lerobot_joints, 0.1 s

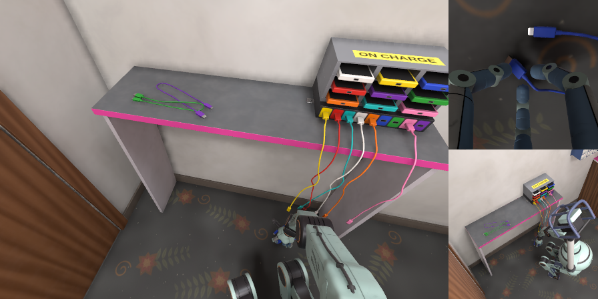R joints 25 115 34 23 22 48, 345 -214 32, 0 5 -100, -8 -100 -5, 26, tips 0 -25 146, 17 9 147, -17 9 146. Torso joints 10. Base. Head -15 50. Camera 98 190 1253, 62 -17 -77, -26 -97 0
{"j1.pos": 25.0, "j2.pos": 115.0, "j3.pos": 33.6, "j4.pos": 23.1, "j5.pos": 21.7, "j6.pos": 48.3, "grip.pos": 19, "thumb_x.pos": 0.0, "thumb_y.pos": -25.0, "thumb_z.pos": 146.2, "index_x.pos": 16.8, "index_y.pos": 9.4, "index_z.pos": 146.6, "middle_x.pos": -16.9, "middle_y.pos": 9.2, "middle_z.pos": 146.5, "t1.pos": 10.4, "forward.pos": 0.0, "left.pos": 0.0, "turn_left.pos": 0.0, "pan.pos": -15.1, "tilt.pos": 50.0}

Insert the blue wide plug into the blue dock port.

{"j1.pos": 25.0, "j2.pos": 114.9, "j3.pos": 33.7, "j4.pos": 23.1, "j5.pos": 21.6, "j6.pos": 48.2, "grip.pos": 19, "thumb_x.pos": 0.0, "thumb_y.pos": -25.1, "thumb_z.pos": 146.2, "index_x.pos": 17.1, "index_y.pos": 8.8, "index_z.pos": 145.9, "middle_x.pos": -17.0, "middle_y.pos": 9.2, "middle_z.pos": 146.4, "t1.pos": 10.4, "forward.pos": 4.1, "left.pos": -1.0, "turn_left.pos": 0.0, "pan.pos": -15.1, "tilt.pos": 50.0}
